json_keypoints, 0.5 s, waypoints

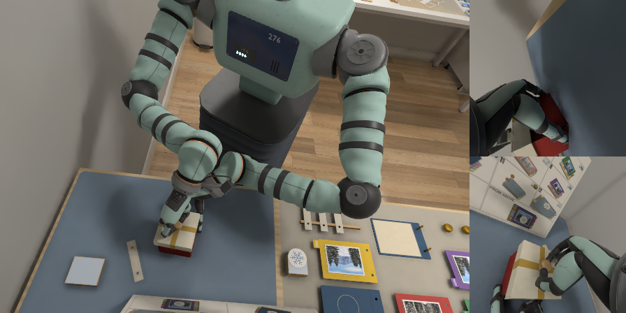R 517 44 882, 1 3 -100, 99 -12 0, 7, tips 15 25 90, 15 51 92, 6 37 53. L 481 37 813, 75 24 -62, -31 95 -1, 54, tips 10 3 105, 13 -88 104, 6 -38 53. Base. Camera 719 220 1528, -56 -20 -80, -49 86 13
{"right": {"points": [516.2, 40.5, 1001.9, 503.7, 45.7, 881.9, 530.4, 42.5, 882.0], "thumb": [14.5, 24.6, 90.4], "index": [15.3, 50.6, 91.8], "middle": [5.6, 37.5, 53.1]}, "left": {"points": [391.2, 8.4, 887.1, 469.9, 72.2, 812.9, 492.6, 1.9, 813.3], "thumb": [10.2, 3.4, 104.9], "index": [12.6, -88.3, 104.0], "middle": [5.6, -38.0, 52.8]}, "base": [0.0, 0.0, 0.000]}

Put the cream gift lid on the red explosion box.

{"right": {"points": [516.6, 40.4, 1000.4, 507.4, 45.0, 880.4, 527.2, 42.6, 880.5], "thumb": [14.7, 29.6, 88.4], "index": [16.4, 43.7, 88.6], "middle": [5.6, 37.0, 53.3]}, "left": {"points": [390.2, 7.9, 887.4, 468.0, 73.9, 813.2, 491.9, 0.1, 813.3], "thumb": [10.0, 7.0, 104.4], "index": [12.6, -89.2, 104.0], "middle": [5.6, -37.6, 53.1]}}
